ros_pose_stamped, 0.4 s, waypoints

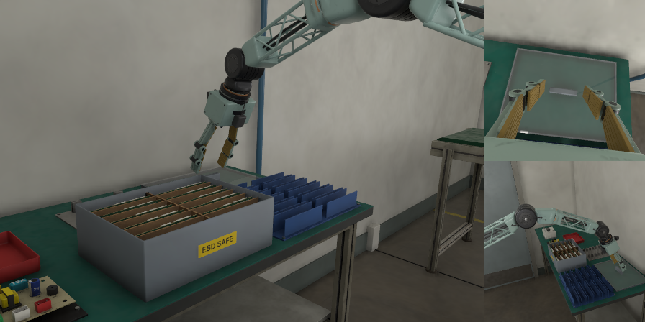R 1218 -100 827, 42 0 -91, 1 -100 0, 100. Base. Camera 229 761 1160, 68 -69 -24, -71 -71 2
pose: {position: {x: 1.2176, y: -0.0997, z: 0.8274}, orientation: {x: -0.977, y: -0.003, z: -0.215, w: 0.001}}
gripper: {position: 0.0995}
base: {forward: 0.0000, left: 0.0000, turn_left: 0.000}

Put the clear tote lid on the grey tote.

pose: {position: {x: 1.2175, y: -0.0999, z: 0.7964}, orientation: {x: -0.976, y: -0.003, z: -0.216, w: 0.001}}
